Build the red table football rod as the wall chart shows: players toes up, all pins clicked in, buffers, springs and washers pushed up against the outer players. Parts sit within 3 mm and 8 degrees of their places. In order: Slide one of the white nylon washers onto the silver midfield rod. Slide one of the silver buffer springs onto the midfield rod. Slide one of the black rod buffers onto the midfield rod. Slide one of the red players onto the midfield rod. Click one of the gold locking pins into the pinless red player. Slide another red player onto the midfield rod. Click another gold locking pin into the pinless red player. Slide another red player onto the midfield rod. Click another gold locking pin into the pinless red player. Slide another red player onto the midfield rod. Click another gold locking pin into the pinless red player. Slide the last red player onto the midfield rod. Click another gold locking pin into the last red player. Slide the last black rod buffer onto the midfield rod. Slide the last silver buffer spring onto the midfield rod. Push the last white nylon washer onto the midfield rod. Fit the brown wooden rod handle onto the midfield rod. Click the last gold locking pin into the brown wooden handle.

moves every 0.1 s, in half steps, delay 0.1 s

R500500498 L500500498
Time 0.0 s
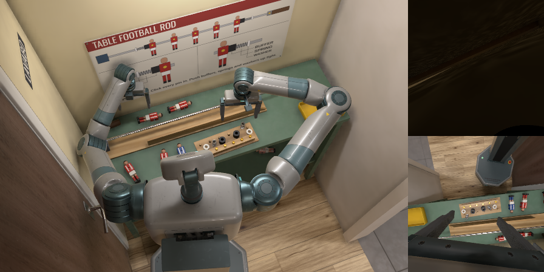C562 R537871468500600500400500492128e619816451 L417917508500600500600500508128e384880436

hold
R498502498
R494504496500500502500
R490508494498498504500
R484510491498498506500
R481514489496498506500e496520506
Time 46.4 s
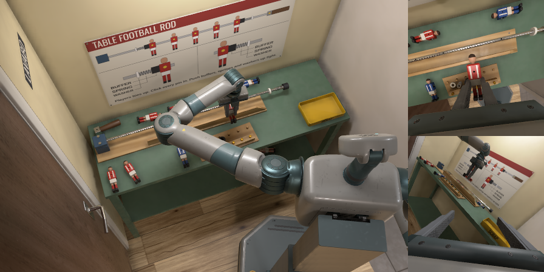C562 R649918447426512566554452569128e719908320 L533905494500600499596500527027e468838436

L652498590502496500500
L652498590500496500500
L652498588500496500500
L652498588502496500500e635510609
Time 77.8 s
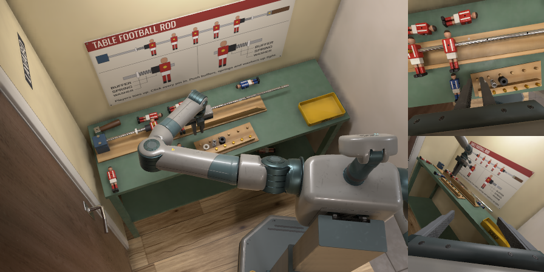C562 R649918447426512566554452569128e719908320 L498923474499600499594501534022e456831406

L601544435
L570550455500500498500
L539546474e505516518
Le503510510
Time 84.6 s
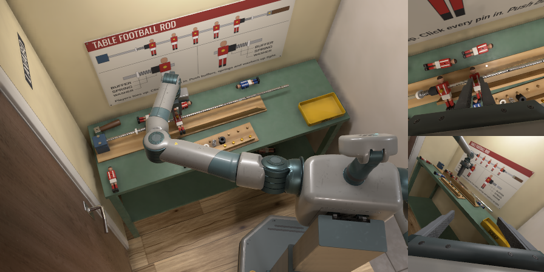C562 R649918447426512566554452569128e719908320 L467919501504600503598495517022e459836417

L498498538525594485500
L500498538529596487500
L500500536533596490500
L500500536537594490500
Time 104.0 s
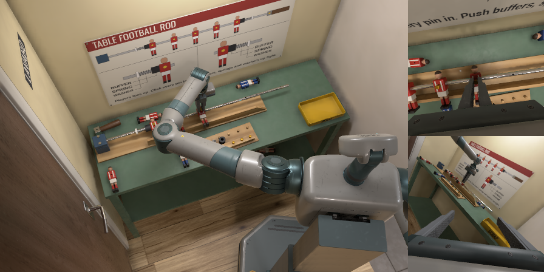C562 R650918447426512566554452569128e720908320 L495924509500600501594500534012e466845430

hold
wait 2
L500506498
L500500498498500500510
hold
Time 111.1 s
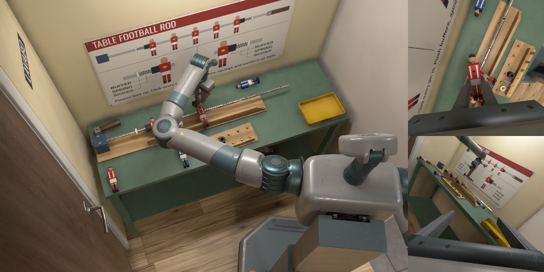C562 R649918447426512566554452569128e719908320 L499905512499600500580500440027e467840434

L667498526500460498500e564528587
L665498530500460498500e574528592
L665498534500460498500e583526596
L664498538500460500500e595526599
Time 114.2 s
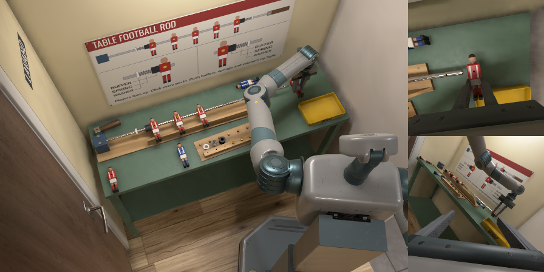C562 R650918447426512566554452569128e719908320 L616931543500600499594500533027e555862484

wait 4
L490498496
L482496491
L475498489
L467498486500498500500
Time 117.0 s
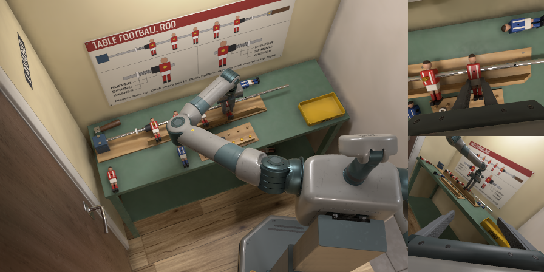C562 R649918447426512566554452569128e719909320 L527931511501600499594500534027e478856444

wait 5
L502500498
hold
hold
L502500498500500500515
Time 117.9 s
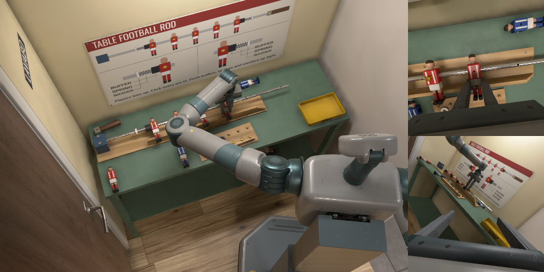C562 R649918447426512566554452569128e719909320 L526931511500600499594500534027e477856443

hold
hold
hold
L500486498
L500460496
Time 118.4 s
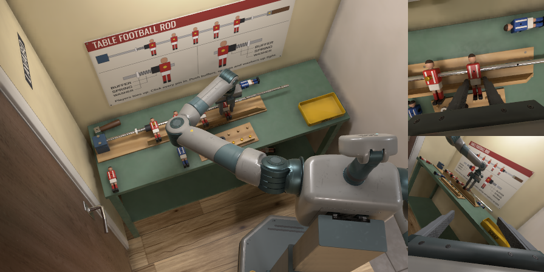C562 R649918447426512566554452569128e719909320 L526931511500600498594500534042e477856443

L511438479
L529426447502500500500
L546438412
L560458387
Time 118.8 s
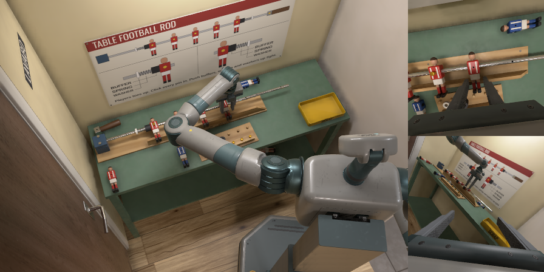C562 R649918447426512566554452569128e719909320 L528923508500600499594500534042e475853442

L566484373500502500480e478490469
L571506367
L564532377
L555558397
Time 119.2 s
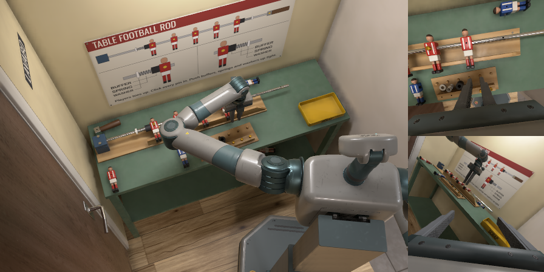C562 R649918447426512566554452569128e719909320 L538918490500600500594500534022e471851437

L538574428
L522576457
L511558481
L504536492500500500500
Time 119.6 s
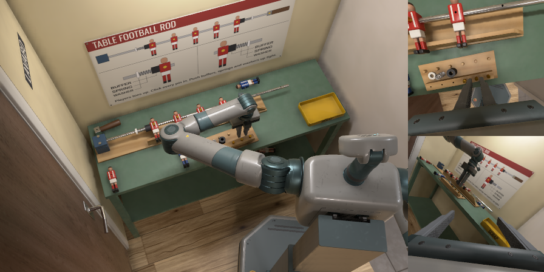C562 R649918447426512566554452569128e719909320 L545928477500600500594500534022e472856434

L502516496
hold
hold
hold
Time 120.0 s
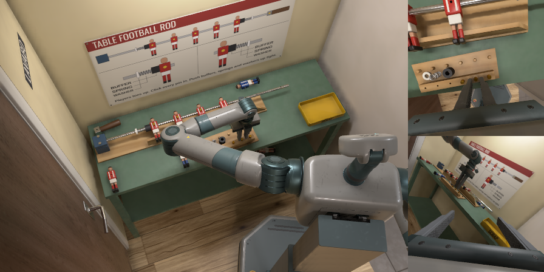C562 R649918447426512566554452569128e719909320 L545933476500600500594500534022e472858434

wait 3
L500510500
L498520500
L500528498
L500528498
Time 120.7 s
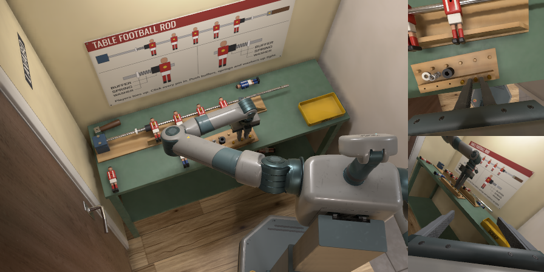C562 R649918447426512566554452569128e719909320 L545934476500600500594500534022e472859434

L502520498
L500512498502500500478
hold
L500502498
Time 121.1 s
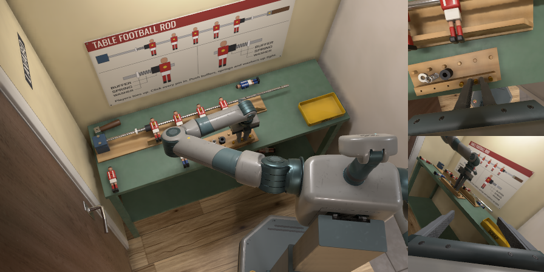C562 R649918447426512566554452569128e719909320 L545937476500600500594500534021e472860433

hold
L500498498
L500478498
L498454504
L487436527
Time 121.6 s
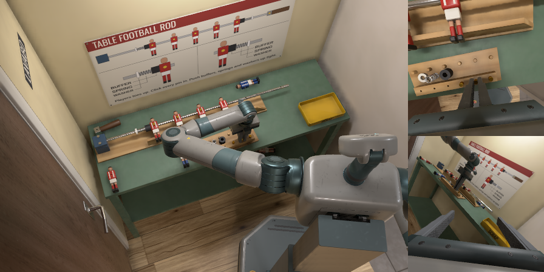C562 R649918447426512566554452569128e719909320 L545937476500600500594500534012e472860433

L473430557
L453432592
L440434619e505462530
L431438635
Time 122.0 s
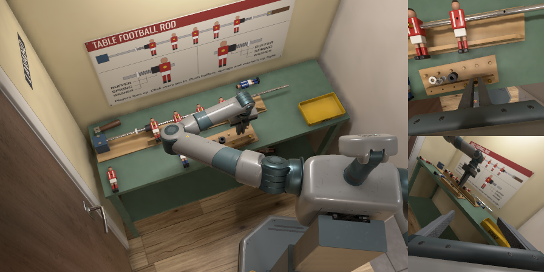C562 R649918447426512566554452569128e719909320 L541927483500600500594500534012e472855435

L429442643
L429450641
L433460631
L449488600
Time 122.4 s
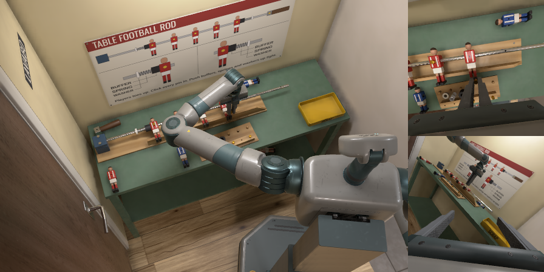C562 R649918447426512566554452569128e719909320 L529916508501600500594500534012e475851444

L465512566
L480520533
hold
L498506502
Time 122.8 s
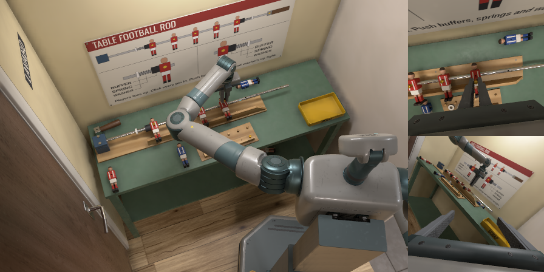C562 R649918447426512566554452569128e719909320 L523917519500600500594500534012e478851447

hold
hold
hold
hold
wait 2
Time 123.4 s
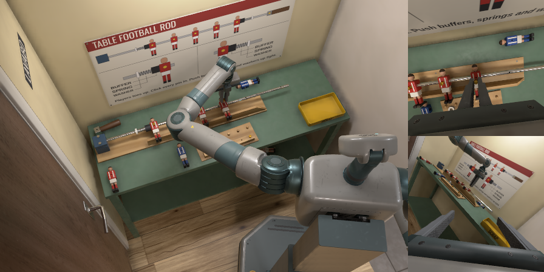C562 R649918447426512566554452569128e719909320 L523918519500600500594500534012e478852447

L502510500
L502518500
L502526500
L500526498
L500528498
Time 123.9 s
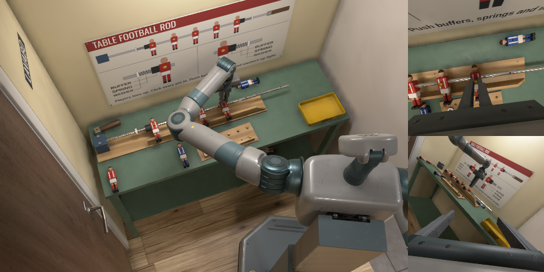C562 R649918447426512566554452569128e719909320 L523920519500600500594500534012e479853447

L500526498
L500530498
L500530498
L500524498
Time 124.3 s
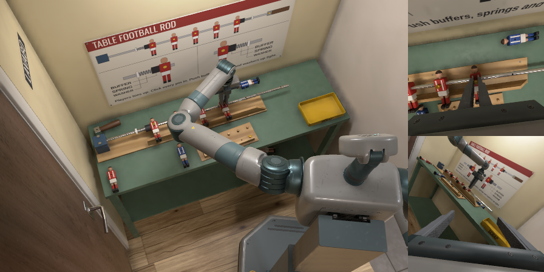C562 R650918447426512566554452569128e719908320 L523924519500600501594500534012e479854447

hold
L500516498498500500500
hold
hold
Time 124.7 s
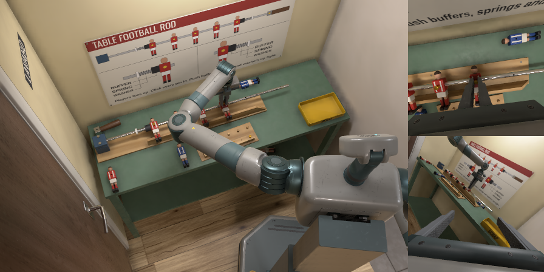C562 R650918447426512566554452569128e719908320 L523925519500600501594500534012e479855447

hold
L500508498
L500502498500500500510
hold
hold
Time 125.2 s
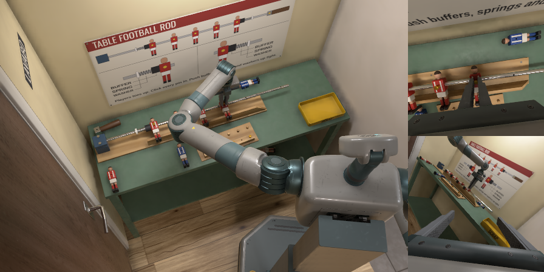C562 R649918447426512566554452569128e719909320 L523925519500600500594500534021e479855447

L502496498500500500500
L500492496
L494472494
L481452483
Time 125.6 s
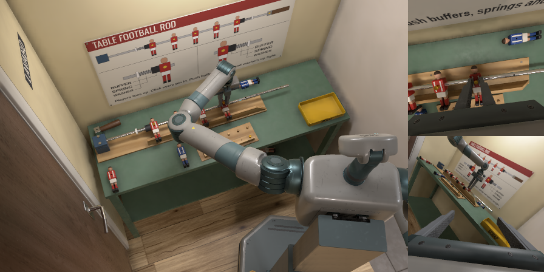C562 R649918447426512566554452569128e719909320 L523925519500600500594500534022e479855447

L448452459
L413468430e434452421
L384486410
L371498399498500502500
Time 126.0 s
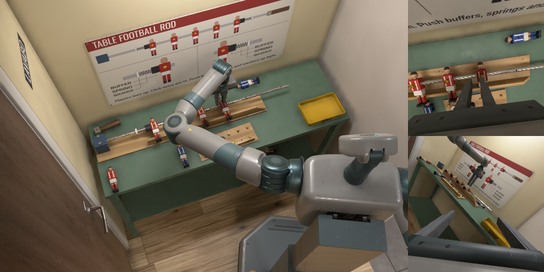C562 R650918447426512566554452569128e719908320 L514919513500600500594500534022e470848437

L367504397
L369506395
L369506395500500502500
L367506395500500502500
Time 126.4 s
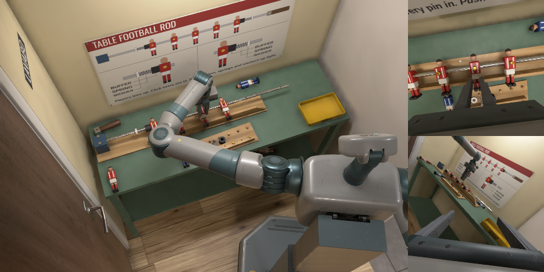C562 R649918447426512566554452569128e719908320 L496919499499600500594501534022e462841422

L367506395498500504500
L367506397
L367506397
L367506397
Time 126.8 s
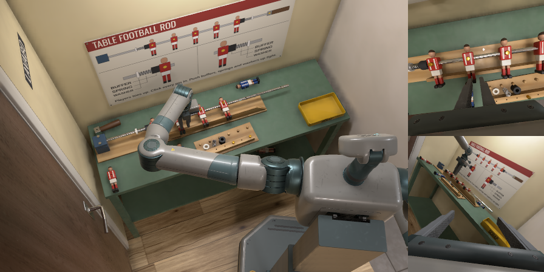C562 R649918447426512566554452569128e719908320 L472920480498600499594502534022e455826400

L367506397500502502500
L367506397500502504500
L367506395e501442436
L367506397498500504500e503454444
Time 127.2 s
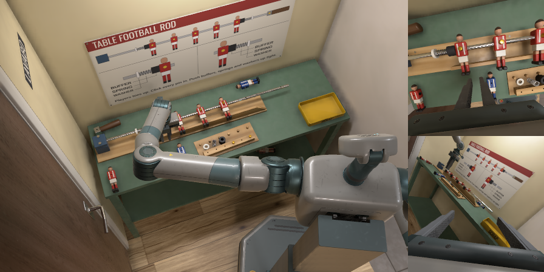C562 R649918447426512566554452569128e719908320 L453922466497600499594503533022e454816391

L367506397e504462450
L367506397498500504500e504472458
L367506395e504478464
L367506395500500504500
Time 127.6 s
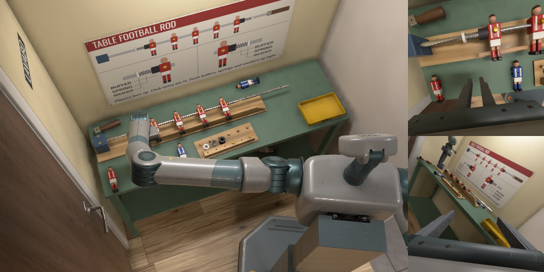C562 R649918447426512566554452569128e719908320 L431923450496600498594504533022e454810383

L367510395500500504500
L369514399
L379530406
L394544421500500504524
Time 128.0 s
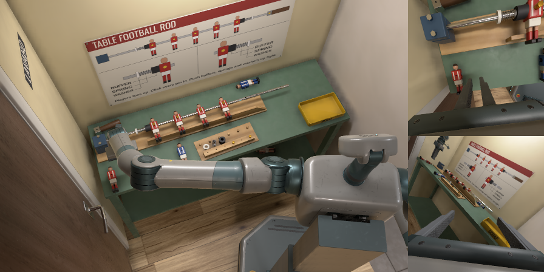C562 R649918447426512566554452569128e719908320 L407925431495600498594505533022e455810379

L427558444
L458560468
L483544485
hold
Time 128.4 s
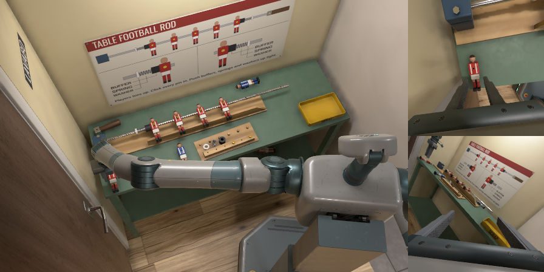C562 R649918447426512566554452569128e719908320 L396934422494600498594506533046e454816383

L500508498
hold
hold
hold
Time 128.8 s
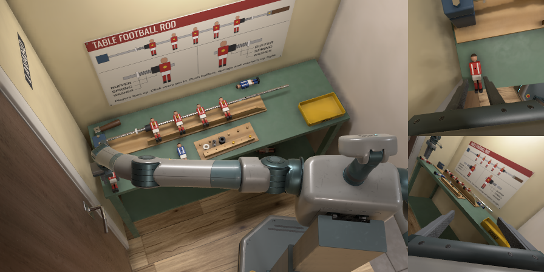C562 R649918447426512566554452569128e719908320 L395936422493600498594507533046e454817383

hold
hold
L502500500
L502500502
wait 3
